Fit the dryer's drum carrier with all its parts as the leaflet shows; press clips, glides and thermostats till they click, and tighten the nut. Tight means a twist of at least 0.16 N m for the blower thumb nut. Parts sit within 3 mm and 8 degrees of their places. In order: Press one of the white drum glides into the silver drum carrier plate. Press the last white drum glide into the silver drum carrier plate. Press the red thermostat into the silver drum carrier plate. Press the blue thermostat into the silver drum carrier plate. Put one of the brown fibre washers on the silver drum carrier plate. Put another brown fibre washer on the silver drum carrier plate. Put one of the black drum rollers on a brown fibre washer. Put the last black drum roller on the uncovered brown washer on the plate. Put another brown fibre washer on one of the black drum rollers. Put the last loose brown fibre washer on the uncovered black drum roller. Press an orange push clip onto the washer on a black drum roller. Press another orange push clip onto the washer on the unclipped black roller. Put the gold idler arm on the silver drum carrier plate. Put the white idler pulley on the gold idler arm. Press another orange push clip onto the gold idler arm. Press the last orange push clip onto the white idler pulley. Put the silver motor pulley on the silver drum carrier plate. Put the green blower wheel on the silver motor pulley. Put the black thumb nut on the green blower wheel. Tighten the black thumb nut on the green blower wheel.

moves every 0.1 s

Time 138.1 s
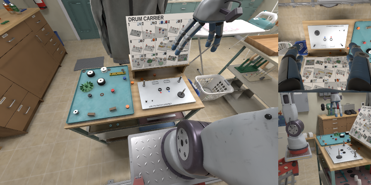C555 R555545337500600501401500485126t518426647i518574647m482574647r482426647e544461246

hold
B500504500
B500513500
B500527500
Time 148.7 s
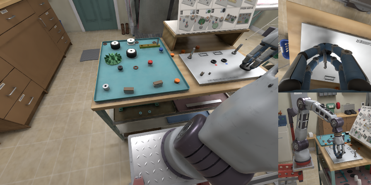C555 R631568338500600500409500460000t518494647i518508647m482507647r482493647e569470278

R507500485t500513493i500480490m500481490r500519490
R508500483t500524486i500467478m500468479r500532479
R508500482t500529480i500460469m500460469r500539469
R507499484m500461470r500537471
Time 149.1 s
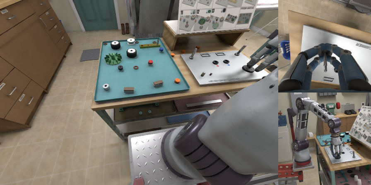C555 R633568333500600500409500460000t518496646i518506646m482505646r482497645e569469276

R505499489i500461470
R504499493r500536472
Rt500527482
hold
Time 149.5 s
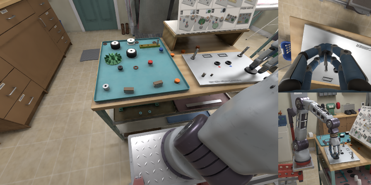C555 R634568331500600500409500460000t518497645i518506646m482506646r482497645e568469275

hold
Rt500523484i500465474m500464474r500532476
R502499497t500506494i500484489m500484489r500513491
Rt500486500i500510499m500509499r500487500
Rt500479502i500520501m500519501r500478502
Rm500520502r500479503
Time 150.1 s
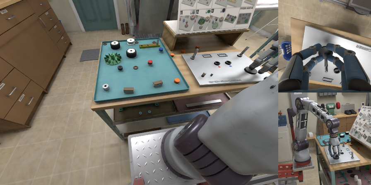C555 R635568330500600500409500460020t518481646i518516645m482518646r482484645e568469275

R501499499m500515501r500485502
Rt500497500m500505500r500494501
R500499500r500498500
R500493500m500499500
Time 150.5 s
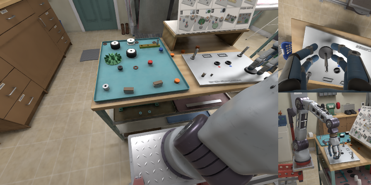C555 R635568330500600500409500460034t518475647i518525646m482527647r482474647e568469274

R500485501m500499500
R499475501
R497469503
R490466511
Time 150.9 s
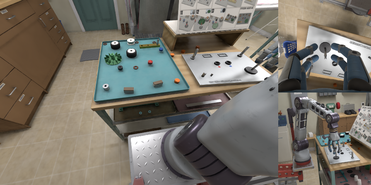C555 R634557331501600500408500460034t518475647i518525646m482526647r482474647e566468273

R481468522
R471481532
R466496537501501501500
R468505534504508504500
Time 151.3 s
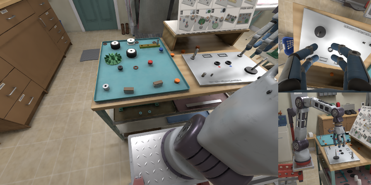C555 R622551344500600500408500461034t518475647i518525646m482526647r482474647e562467274

R475504527507517507500
R483503518509524510500
R488502512509528512500
R491502509509530513500
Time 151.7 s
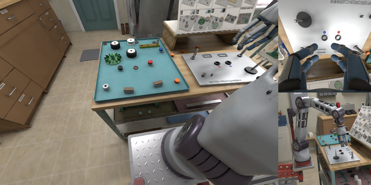C555 R615552351490599512401491488034t518475647i518525646m482526647r482474647e562467275

R493502508508531514500
R493502507507530515500
R494501506507530515500
R493501506506529516500
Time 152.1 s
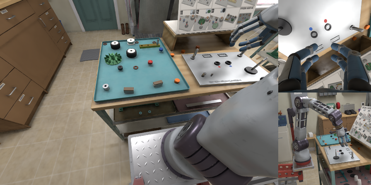C555 R612553355478593531411468533034t518475647i518525646m482526647r482474647e562467272

R494501506505529517500
R494502506504529518500
R494501506503529518500
R494502506503528518500
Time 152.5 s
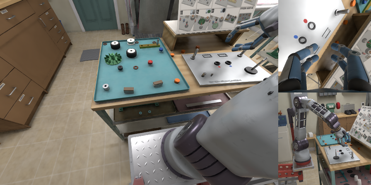C555 R609553358472584546441447561034t518475647i518525646m482526647r482474647e562466270

R494502506503527519500
R494502506502527520500
R494501506501527521500
R494502505501526521500
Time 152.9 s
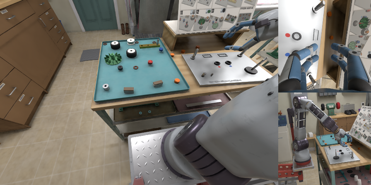C555 R607553361469574560485435574034t518475647i518525646m482526647r482474647e561466269

R494502505501526521500
R493502506501525522500
R493501507501525523500
R493502507500524524500
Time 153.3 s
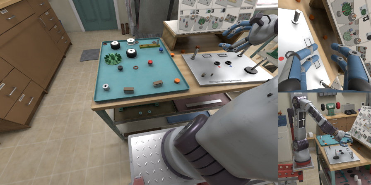C555 R604554363471564571532437570034t518475647i518525646m482526647r482474647e560466267

R492502506500524524500
R491502507499523524500
R491502509499522525500
R490504511499522526500
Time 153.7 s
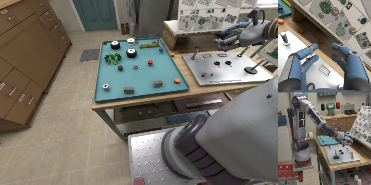C555 R600555367474555579572456554034t518475647i518525646m482526647r482474647e559465267

R490505511499521526500
R490506510499521526500
R491508510499520526500
R490515512499518522500
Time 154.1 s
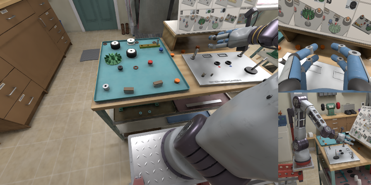C555 R597557372479548585595488530034t518475647i518525646m482526647r482474647e559466268

R491521513500514517500
R494524511500508510500
R497521507
R499513504
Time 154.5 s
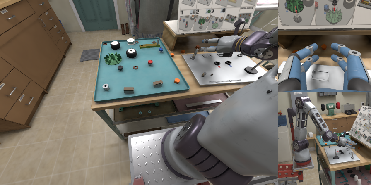C555 R594566376482546587598500520034t518475647i518525646m482526647r482474647e563467274

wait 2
R500500500
hold
R498501504
R495503512
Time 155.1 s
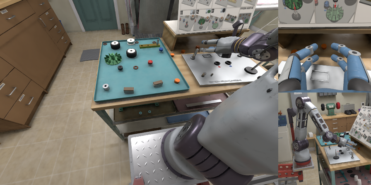C555 R594567376482545587598500520034t518475647i518525646m482526647r482474647e563468275

R494505518
R495507519
R496507518
R496507518
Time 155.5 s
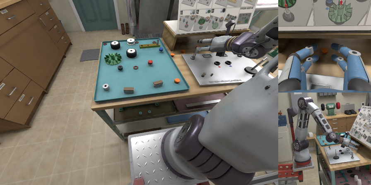C555 R592569384482546587598500520034t518475647i518525646m482526647r482474647e565469281

R497507517
R497506516
R497505512
R498502506
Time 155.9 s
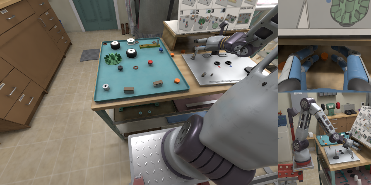C555 R591571390482546587598500520034t518475647i518525646m482526647r482475646e567471286

hold
hold
Rt500502500i500499500m500498500r500501500
Rt500505500i500496500m500495500r500505500
hold
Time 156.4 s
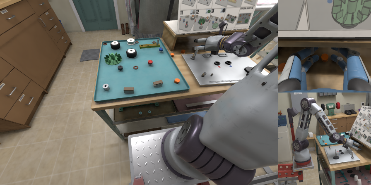C555 R591571390482545587598500520029t518478647i518523646m482524647r482476647e567471286

Rt500505500i500496500m500495500r500505500
Rt500505500i500496500m500495500r500505500
Ri500496500m500495500r500505500
R500501500i500496500m500495500r500505500
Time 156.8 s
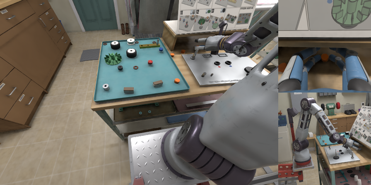C555 R591571390482545587598500520019t518483647i518518646m482520647r482482647e567471286

Rt500503499i500495499m500494498r500505498
Rt500507497i500491497m500489496r500510496
R500501500t500509497i500488496m500486495r500513495
hold
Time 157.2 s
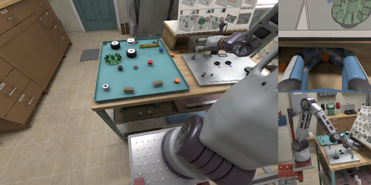C555 R591571391482545587598500520005t518490644i518510644m482518646r482485645e567471286

Rt500494502i500506502m500498500r500499501
Rt500492503i500509504r500499502
Rm500497500
R500500499
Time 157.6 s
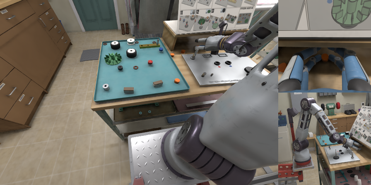C555 R591571390482545587598500520015t518484646i518515647m482518647r482483647e567471286

R502498493i500501500m500496500
R504495486
R505491481m500496499
R504490479m500496499r500502499
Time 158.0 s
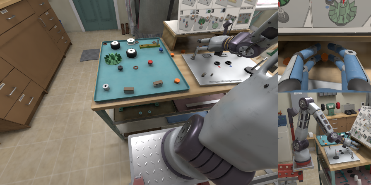C555 R592569385482545587598500520016t518484647i518516646m482517647r482482648e566470282

R504491479m500496499r500503499
R505491480r500503498
R505491480m500496498r500504498
R505491480
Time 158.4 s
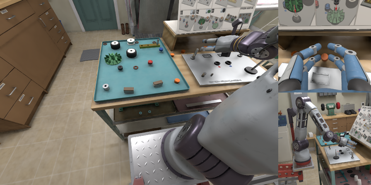C555 R594565376482545587598500520016t518484647i518516646m482517647r482482647e563468275

R504493481
R503494483500499499500m500495498r500505498
R498493490500494494500
R492490496500488487500
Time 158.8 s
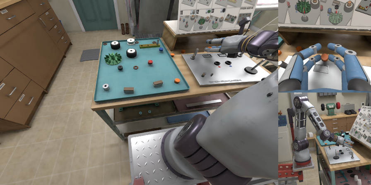C555 R594563371480546586597495525016t518484647i518516646m482517647r482482646e560466270

R486488500500482481500r500505499
R484486500500479477500r500506499
R485486500499477476500
R486487500499476475500
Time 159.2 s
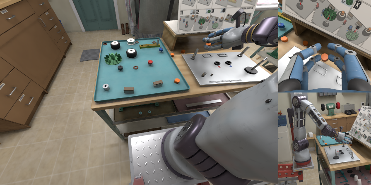C555 R588557370472555579579466552016t518484647i518516646m482517647r482483647e556465267

R486488500499476475500r500506498
R487489500500476476500r500507498
R488489500500476476500m500494498
R488491500499476476500
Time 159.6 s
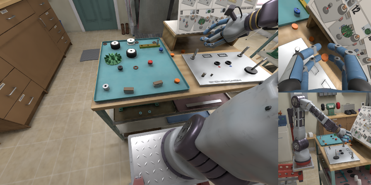C555 R582553370468566568542445572016t518484647i518516646m482517647r482483647e552464264

R487491500499475476500
R488492500499475476500r500507498
R488492500499475476500m500493498
R488492500499475476500
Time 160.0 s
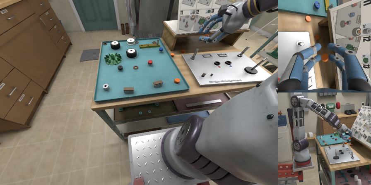C555 R577550369471577556494440580016t518484647i518516646m482517647r482483647e549464262

R488493500499475477500
R488494500498475477500
R487495500498475477500m500492498r500507498
R487495500498475477500
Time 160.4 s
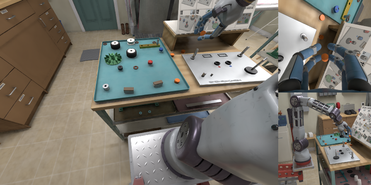C555 R573548369480587545449451571016t518484647i518516646m482517647r482483647e547464261

R487495500498474478500
R487496500498474478500r500508497
R487497500497474478500
R487497500497474478500m500492497
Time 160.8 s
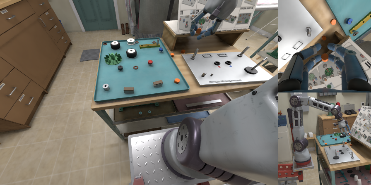C555 R568547369494593537415475546016t518484647i518516646m482517647r482484647e545464259

R487498500497474478500m500491497
R487499499496474479500
R486500499496474479500
R486500499496473479500
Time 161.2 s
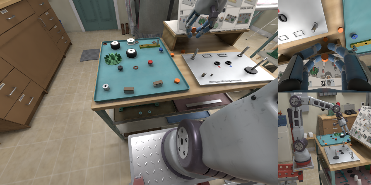C555 R563546368509594533401506512016t518484647i518516646m482517647r482484647e544463258

R486500499496473478500
R487501499495474478500m500491496
R487502499495474479500m500490496
R487503499495474479500
